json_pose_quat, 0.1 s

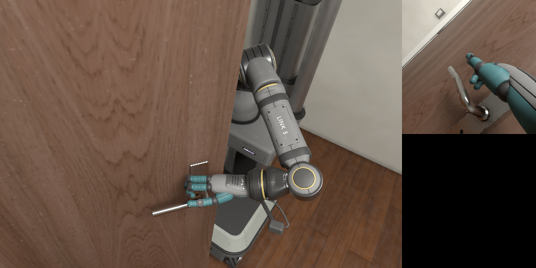R 545 163 1023, 25 -49 -84, 38 -75 55, 0, tips 54 80 67, 19 67 88, 4 71 93. Camera 848 347 1583, -59 -38 -71, -58 81 5
{"arm": {"position": [0.545, 0.163, 1.023], "rotation": [0.277, 0.932, 0.224, 0.067], "gripper": 0.000, "thumb": [0.054, 0.080, 0.067], "index": [0.019, 0.067, 0.088], "middle": [0.004, 0.071, 0.093]}}

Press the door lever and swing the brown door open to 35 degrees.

{"arm": {"position": [0.522, 0.219, 1.037], "rotation": [0.279, 0.917, 0.271, 0.084], "thumb": [0.054, 0.080, 0.068], "middle": [0.004, 0.070, 0.093]}}
